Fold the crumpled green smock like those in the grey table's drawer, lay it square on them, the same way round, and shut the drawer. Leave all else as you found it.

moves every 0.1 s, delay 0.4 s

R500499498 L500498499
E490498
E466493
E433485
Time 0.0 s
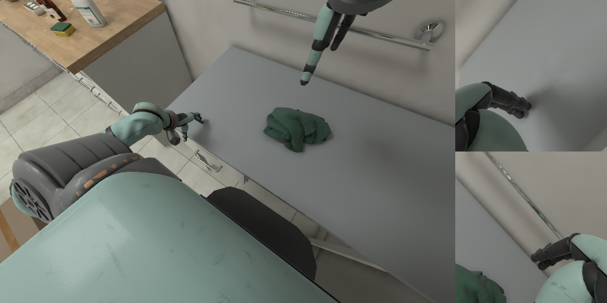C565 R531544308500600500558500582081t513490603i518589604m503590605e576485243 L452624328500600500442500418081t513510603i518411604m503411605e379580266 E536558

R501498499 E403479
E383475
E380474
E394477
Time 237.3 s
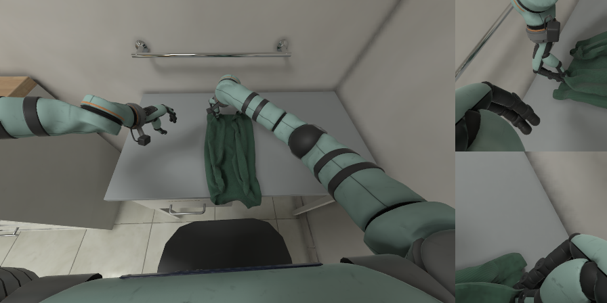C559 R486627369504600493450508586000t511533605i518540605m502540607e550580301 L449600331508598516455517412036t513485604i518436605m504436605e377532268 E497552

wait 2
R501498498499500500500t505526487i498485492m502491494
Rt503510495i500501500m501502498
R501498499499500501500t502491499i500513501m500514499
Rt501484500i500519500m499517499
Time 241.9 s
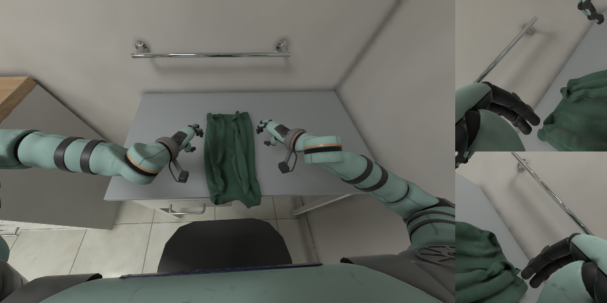C559 R530605323479592534453460579030t513518604i518561605m504561605e614591259 L473605318517591537461541418036t513485604i518436605m504436605e384555280 E497552

hold
hold
R500498498
hold
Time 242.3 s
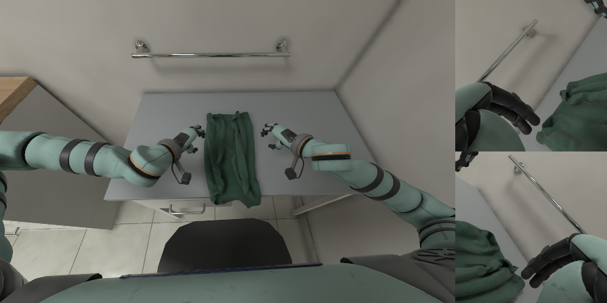C559 R532605321478591536453458578030t513518604i518561605m504561605e617590253 L474605318518591538462542418036t513485604i518436605m504436605e385557280 E497552

R499499499
hold
hold
hold
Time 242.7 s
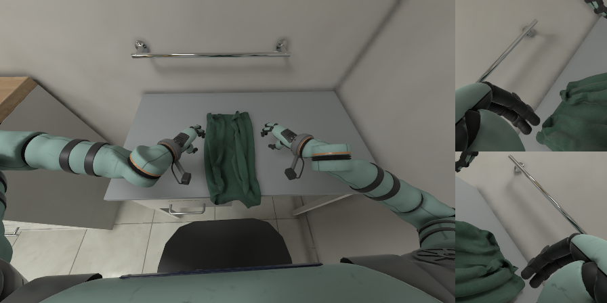C559 R532605321478591536454458578030t513518604i518561605m504561605e617590253 L474605318518591538462542418036t513485604i518436605m504436605e385557280 E497552

B496500500
B485500500
B470500500
B457500500
B448500500
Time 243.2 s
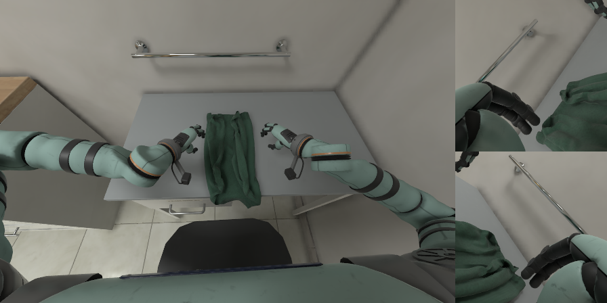C559 R532605321478591536454458578030t513518604i518561605m504561605e617590253 L474605318518591538462542418036t513485604i518436605m504436605e385557280 E497552

B446500500
B449500500
B458500500
L500501505 B471500500
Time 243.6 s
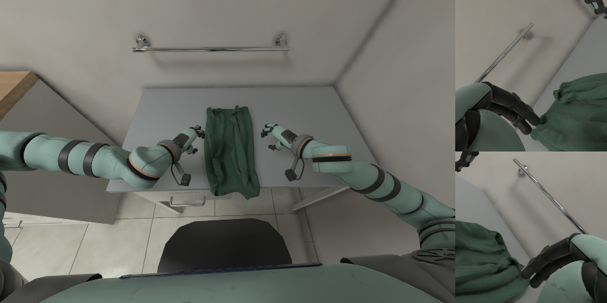C560 R532605319478591535453458578030t513518604i518561605m504561605e617590250 L474605316518591538462542418036t513485604i518436605m504436605e385557278 E497552

B487500500
hold
hold
hold
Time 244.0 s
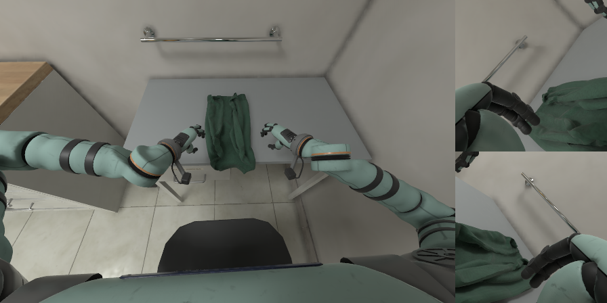C559 R532605322478590536454457578030t513518604i518561605m504561605e617591255 L474605319518590539462543418036t513485604i518436605m504436605e385557283 E497552

hold
hold
hold
hold
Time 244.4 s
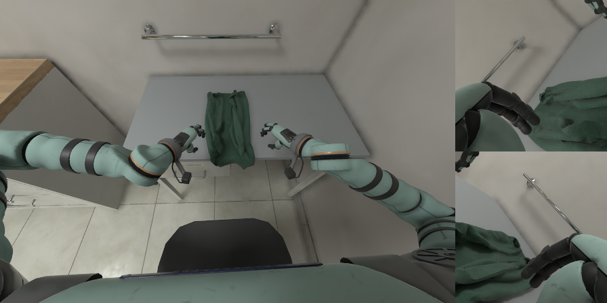C559 R532605321478591536454458578030t513518604i518561605m504561605e617590253 L474605318518591538462542418036t513485604i518436605m504436605e385557280 E497552

hold
R497504500501495496500t500498500i500502500m500502500 L503504500500505504500t500499500
R494508498501490492500 L506508499500510508500t500494500i500503500m500501500
R493509498501488491500 L507510499500512509500t500498500i500501500m500501500
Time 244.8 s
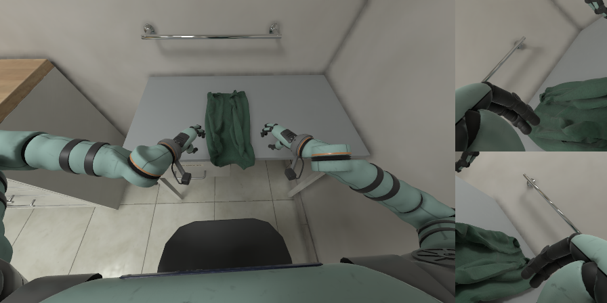C559 R532605321478591536454458578030t513518604i518561605m504561605e617590253 L474605318518591538462542418036t513485604i518436605m504436605e385557281 E497552

R494510499501488491500 L507510499501513509500t500495499i500503500m500502500
R493510499501488491500 L506510499501512509500t500502500i500499500m500500501
R493510499502488491500 L507510499500512509500
R493510499502488491500 L507510499500512509500e511489511
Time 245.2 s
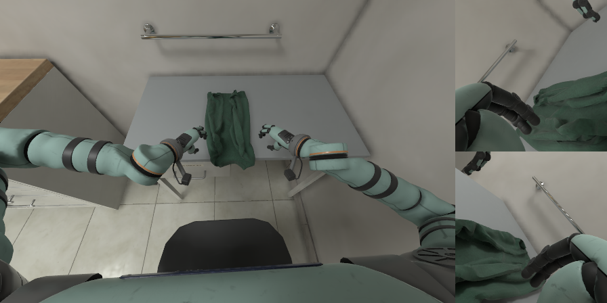C559 R531607321481592535445460574033t512517604i518562605m504562605e617589255 L476607318515592537453540421034t513484604i518437605m504437605e386556282 E497552

R493509499501488491500 L507509499500512509500
R493510498501488491500 L507510500500512509500m500500499
R493510498501488491500 L507510499500512509500
R493510499501488491500 L506510499500512509500
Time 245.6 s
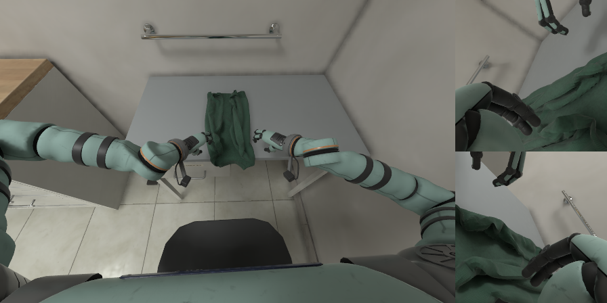C559 R528613321487593534428468561034t512516604i518563605m504563605e618585261 L479613318509593536434532432032t513482604i518438605m504437606e389553285 E497552

R493510499501489492500 L506510500500511508500
R496513501500493495500 L504513502500507505500
R498515504 L501515504
R499516506 L500516505
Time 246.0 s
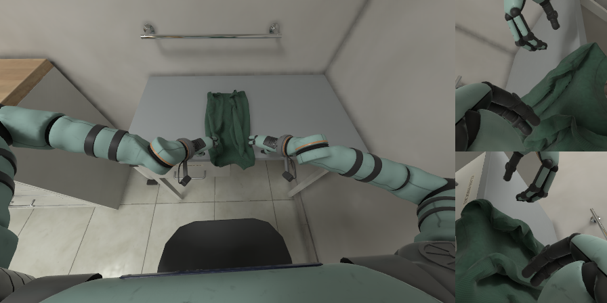C559 R525618320494594534414478546034t512516604i518563605m504563605e616582267 L482618318502594535418522446034t513483604i518437605m504437605e394549290 E497552

R499516505 L499516505
R499511503 L499511503
R500506502 L499506502
R500503501 L500504501
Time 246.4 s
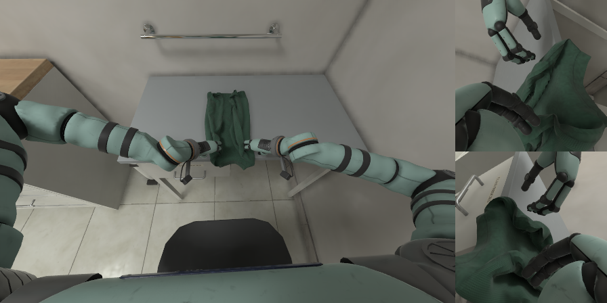C559 R524624321498594534408485536034t512516604i518563605m504563605e613582271 L483624319499594535412515456034t513483604i518437605m504437605e398550292 E497552

R500503501 L500503501
R500504501 L499503501e504500502
R499504501 L499504501e504500502
Le502502501
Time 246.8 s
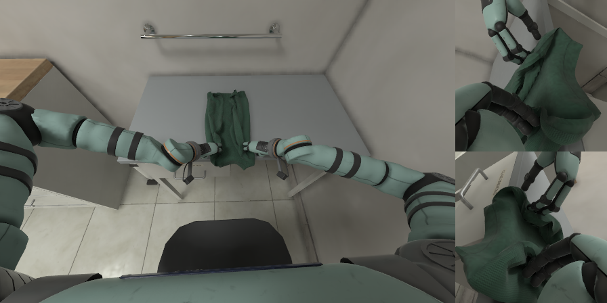C559 R523630324498594534408485536034t512516604i518563605m504563605e612585270 L483630321499594535412515456034t513483604i518437605m504437605e399554292 E497552

R500502500
hold
Rt502500501 Lt501501500
Rt503500501 Lt501501501i500501501
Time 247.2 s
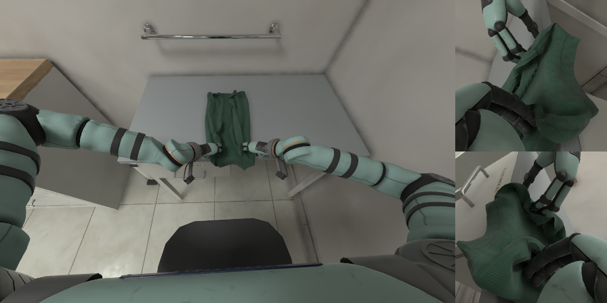C559 R523632325498594534408485536035t512516604i518562605m504563605e611585271 L483632323499594535412515456034t513483604i518437605m504437605e400555293 E497552

L500502500500500500500
Lt501502501
Rt503502500i500499500m500499500 L499502501t501500501i500503500
R500503501501499500500t502506500i500495500m500495500 L499503501500501500500t501495500i500508499m500504500
R500504502501498500500 L499504502500502501500
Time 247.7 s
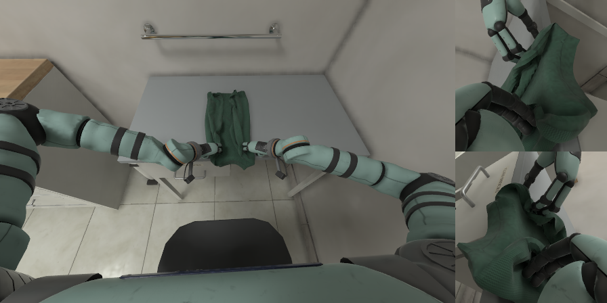C559 R523631325498594534408485536034t511516604i518562605m504563605e611585271 L483631323498594535412515456034t512483604i518437605m504437605e400555294 E497552

R500504502501498500500t501505500i500495500m500495500 L500504502t501494500i500507500m500504501
R499504502500499500500t502505500i500495500m500495500 Lt502495500i500505500m500504500
Rt502505500i500495500m500495500 Lt502495500i500505500m500505500
R499503502i500495500m500495500 L500503501t502495500i500507500m500505500
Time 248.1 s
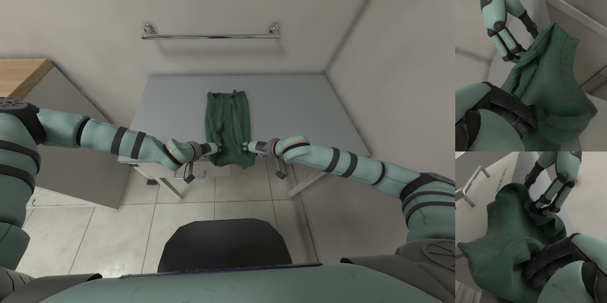C559 R523631325499594535408486535032t511517605i518561605m504562605e611585272 L483631323498594535411514456031t512483605i518440606m504438605e400554294 E497552

R498503502t503505500i500494500m500495500 L500503501t502494500i500507500m500505500
Rt503505500i500494500m500495500 L500503501t502494500i500507499m500505500
R499503501t503505500i500494500m500495500 L500504501t501494500i500502499m500505500
Rt502505500i500497500m500495500 Lt501494500m500505500
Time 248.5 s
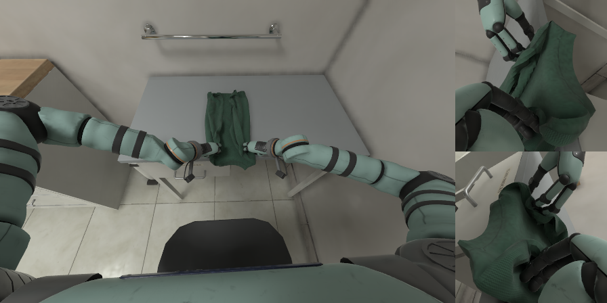C559 R523632325499594535407486534022t510521604i518556605m504555605e611585272 L483632323498594535411514457021t511478605i518446606m504443605e401554295 E497552

R499503501t502505500i500499499m500495500 Lt501494499m500505500
Rt501505500m500495500 Lt501493500m500505500
R500503500t501505500m500495500 L500503501t501493500m500505500
R499503500t501506500m500494500 Lm500506500
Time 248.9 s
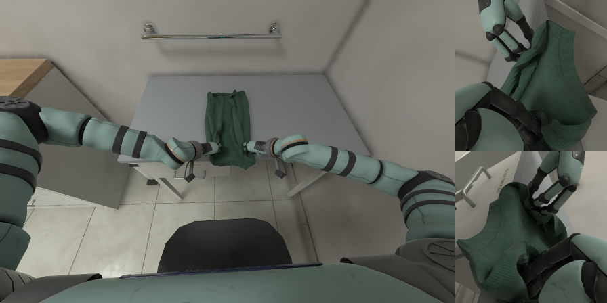C559 R522632326498594535407485533012t511525604i518551606m504549605e610585272 L484632324498594535411514457010t512473605i518451606m504449605e401554294 E497552

Ri500501500m500494499 Lt501491499m500507499
Rt502507500m500494499 Lt501496499m500508499
Rt502507499m500497498 Lt502488496i500505498m500505497
Rt503512496i500496499m500493496 Lt504475491i499513496m501510495
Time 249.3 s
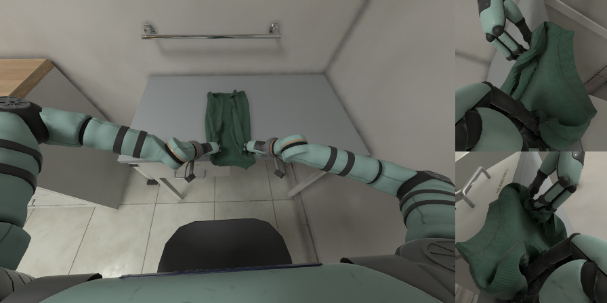C559 R522632326498594535407485533005t511530605i517550605m504545606e610586273 L484632324498594535411514457004t511469606i518450605m504453606e401554294 E497552

R500503501t504523490i500488496m501489494 Lt505465484i499519492m501513492
Rt506531484i499482493m502485492 Lt506464483i499520491
hold
Lm500515492
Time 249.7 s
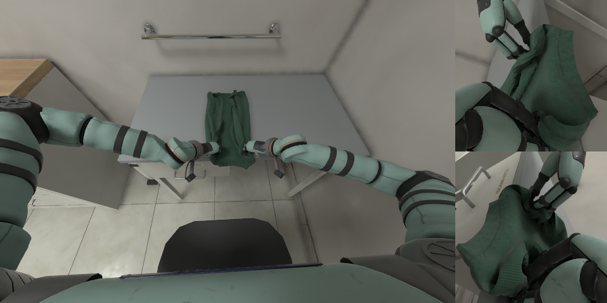C559 R522632326498594535407486533003t511531606i517550605m503543607e610586273 L484632324498594535411514457002t511468606i518451605m503456607e402554295 E497552

hold
hold
R501494501 L499496501
R501487503 L499488502
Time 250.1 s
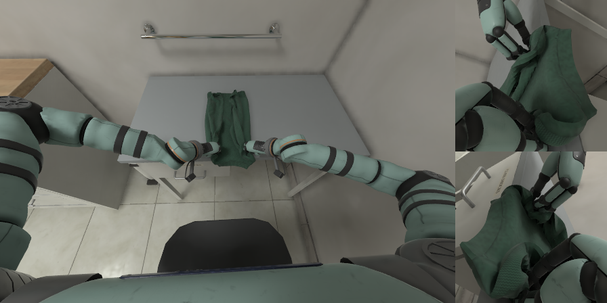C559 R522632326498594535407486533000t510532605i514546604m502544607e610586273 L484632324498594535411514457000t511466606i517452605m504455607e402554294 E497552

R500482503t506528487i503488495m503486493 L499483502
R500480501t505521492i503493498m502489495 L499481501t504472488i500514494m501513493
R499479500t504517494i502495498m502490495 L499480501t503481493i500509497m500510495
R499480501 L499481501
R500481502i500494498 L499481502
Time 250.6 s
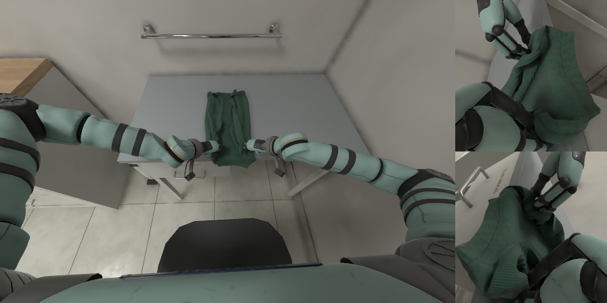C559 R522630326498594535407486533000t509532605i514546604m502544607e610584273 L484629324498594534411514457000t511466606i517453605m503455608e401552294 E497552

R500482503499500500500m503491496 L499482503m501510495
R500483507496500500500 L499484507497500500500
R499484511494500500500 L499485510493500500500e511471503
R499485512493500499500 L499485512492500500500
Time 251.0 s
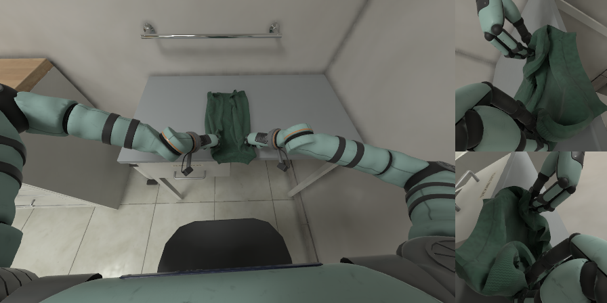C559 R522621327498594535407486534000t511532605i517547604m501543607e611579276 L484622325498594535411514457000t511466606i518453605m503455608e401545294 E497552

R499486512492500499500 L500485512492500500500
R499485512492500500500 L500485512492500499500
R499484512492500500500 L499485512492500499500
R499485512492500499500 L499485512492500500500
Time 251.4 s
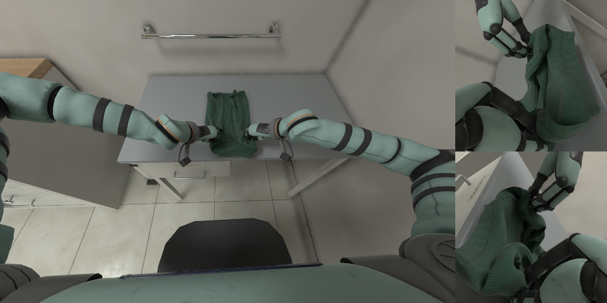C559 R522614330498595530407488534000t512532605i517547605m503543607e611573280 L483615328498595530411512456000t512466606i517453605m503455607e402535294 E497552

R499485512493500499500 L499485512492500500500
R500485512493500500500 L500485512492500500500t503477492i499511496m501511495
R500486511493500500500 L500485512493500500500t503474490i499512495m501512494
R500491506496500500500t503519493m501490495 L499489507t504472489i499514494
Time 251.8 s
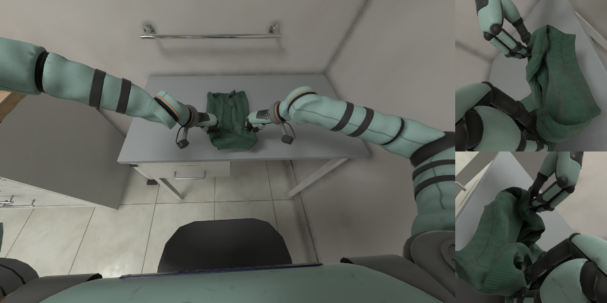C559 R522608336499598518407493535000t512532605i517547605m503543608e608566286 L483609333499598517411507456000t512466606i517453605m503455607e409521294 E497552

R499496501t502517494 Lt504469486i500516492m500514492
Lt504471487i500515493m499513493
Lt503479493i502510497m499510495
Lt504481494i503509497
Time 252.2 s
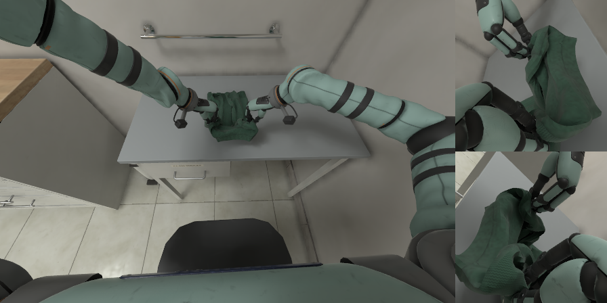C559 R521603341500600506407498536000t512532605i517547605m503543608e604561291 L483603339500600506411502455000t512466606i517453605m505455608e431503292 E497552

R500499499
Lt502480493i500510496
hold
hold
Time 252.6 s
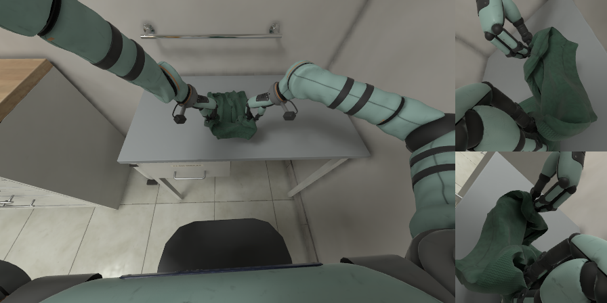C559 R521602341500600505407498536000t512532605i517547605m502543607e604560291 L483602340500600505411502455000t511466606i516453605m501456607e434502292 E497552

Lt502480493
hold
hold
hold
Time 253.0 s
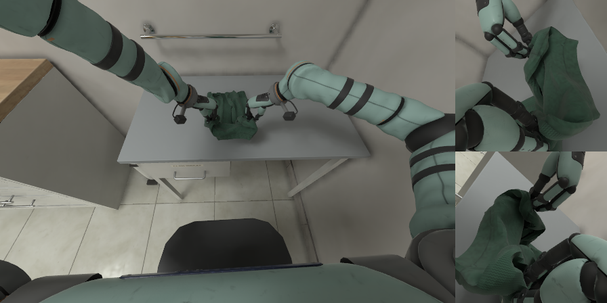C559 R521602342500600505407498536000t512532605i517547605m502543607e604560291 L483602340499600505411502455000t512466606i518453606m502457607e433502292 E497552

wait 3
B501500500
B508500500
B520500500
L499501502 B533500500
B543500500
B549500500
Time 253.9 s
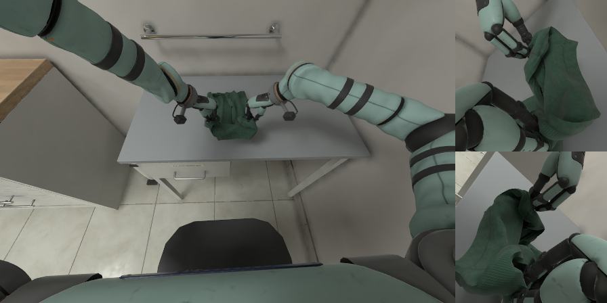C559 R521602342500600506407498536000t512532605i517547605m502543607e604560292 L483602340499600505411502455000t513466606i518453606m502457607e433502292 E497552

B551500500
B550500500
B545500499
B536500499
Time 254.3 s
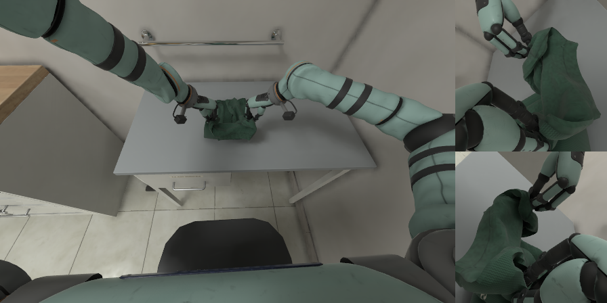C559 R521602342500600505407498536000t512532605i517547605m502543607e604561290 L483603340499600505411502455000t513466606i518453606m502457607e434503290 E497552

R499497496500500500500 B525500500
B513500500
hold
hold
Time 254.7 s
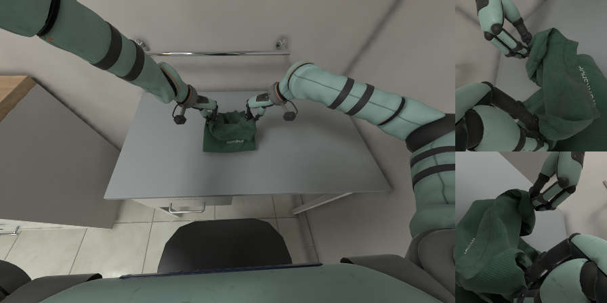C559 R521602341500600505407498536000t512532605i517547605m502542607e604560288 L483603339499600505411501455000t513466606i518453606m502458606e433502288 E497552

hold
hold
hold
hold
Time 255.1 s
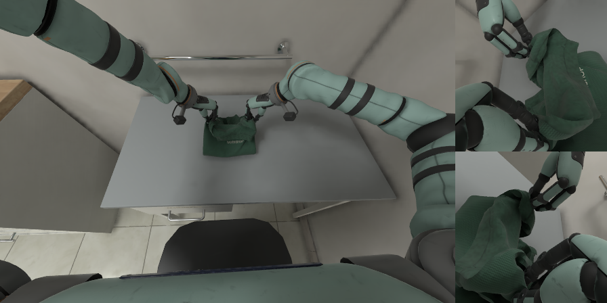C559 R521602340500600505407498536000t512532605i517547605m502542607e604560290 L483602339499600505411502455000t513466606i518453606m502458606e433502291 E497552

R500498499
hold
hold
hold
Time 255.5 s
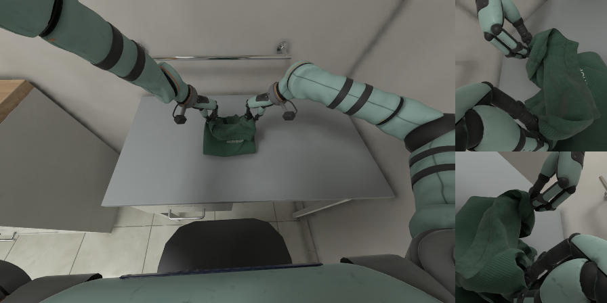C559 R521602342500600505407498536000t512532605i517547605m502542607e604560291 L483603340499600505411502455000t513466606i518453606m502458606e433502292 E497552

R499503503495500501500 L499503503495500499500e508507505
R499507507489500501500 L499507507489500497500e510514509
R499508508487500501500 L499509508487500497500e507519511
R498509508487500501500t503519493i500493497 L498509508488500498500e504521511
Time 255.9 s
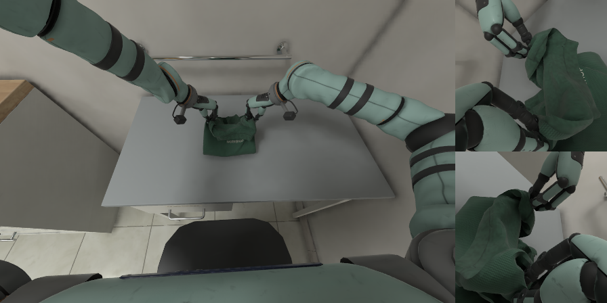C559 R521602342500600505407498536000t512532605i517547605m502542607e604560292 L483602340499600505411502455000t513466606i518453606m502458606e433502292 E497552

R498508507488500501500t503522491i500491496m502489494 L498508507488500498500e503523511
R499508506488500501500t503524490i499490496 L498507506488500497500e505524511
R499508507488500501500t504527488i499488495m502487493 L498508506488500497500e505526511
R499508507488500501500t504529486i499487494 L499508507488500497500e504531511
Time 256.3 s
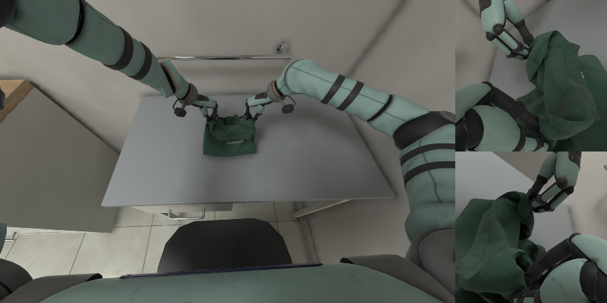C559 R521605344498599489407502536000t512532605i517547605m502542607e600561294 L483606342503599489411498455000t513466606i518453606m502458606e436507295 E497552

R499510507488500501500t505531484i499485493m503486492 L499509507488500497500e502533510
R499509508488500501500 L498508508488500497500e502536509
R498509507487500501500 L498509507488500497500e502540508
R498509507487500501500t505531484 L499509506488500497500e504545507
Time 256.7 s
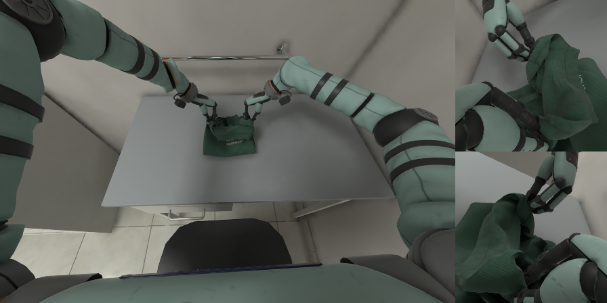C559 R520610347496595470406507535000t512533605i517547605m503543607e593564298 L482610345507595470410493456000t513465606i518453606m502458606e437516299 E497552

R499508507488500501500 L499509506488500497500e507551504
R500508506489500501500 L499508506489500498500e511555500
R499504502494500500500 L499504502494499499500t502477492i498511496m502508496
L499500499498499499500t503474490i498513494m502509495
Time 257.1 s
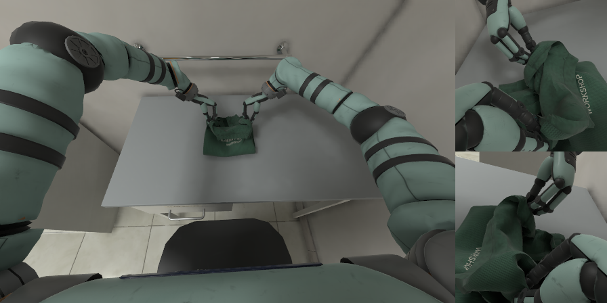C559 R520614350494587451406512533000t511533605i514547604m502542607e582566302 L482614348511587452410488458000t513465606i518453606m502458606e438531303 E497552

Rt505528486i503487494 Lt502480493i499510496m502507496
Rt503521492i503492497m503490495 Lm502508496
R500499498500500500500t503517494i502494498m502491495
hold
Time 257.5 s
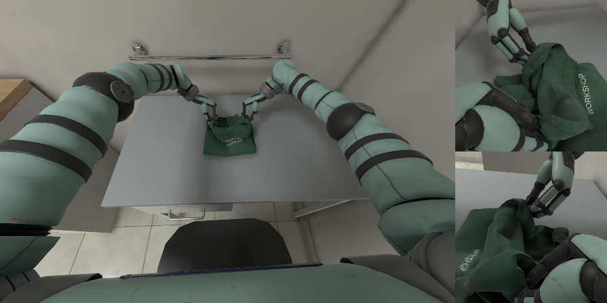C559 R520617352493580440406515531000t511533605i514547604m502542607e570567305 L482617350513580441410485460000t512465606i518453606m502458606e441549303 E497552

hold
R500498498 L499497497
Rm502494497
hold
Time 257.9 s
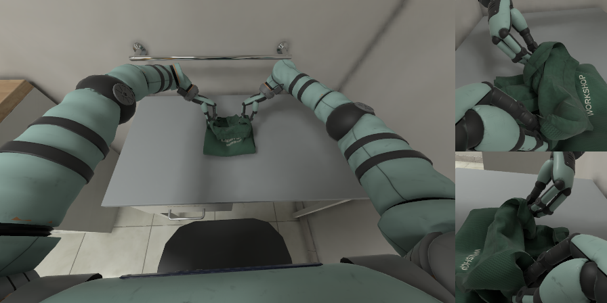C559 R520617352493580440406515531000t514533605i517547605m504542607e569567306 L482617351513580441410485460000t513465606i518453606m502458606e441550304 E497552

hold
hold
hold
hold
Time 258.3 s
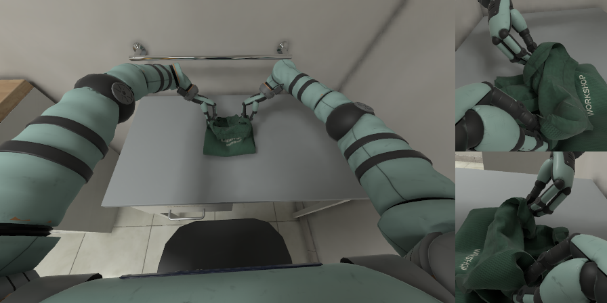C559 R520617352493580440406515531000t514534605i517548605m502539606e569567306 L482617351513580441410485460000t513465606i518453606m502458606e441550304 E497552

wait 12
R501503499502499500500 L499503498502501500500
R501508500504499501500e493508499 L498508500505501500500
R501510501505500501500e494510498 L498510501506500500500
R501510501505500500500e495508498 L498510500505500500500e496511499
R501509501505499500500 L498510500505501500500e496513499
R501509501505499501500 L498509500505501500500e498511499
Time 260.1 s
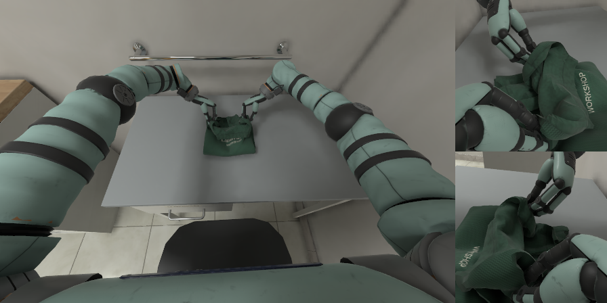C559 R520619353494581442406514530000t514534605i517548605m503539606e569567306 L482619351513581443409486460000t513465606i518453606m502458606e441550304 E497552

R501504500 L499504499503500500500e500508499
hold
L499498497501500500500
hold
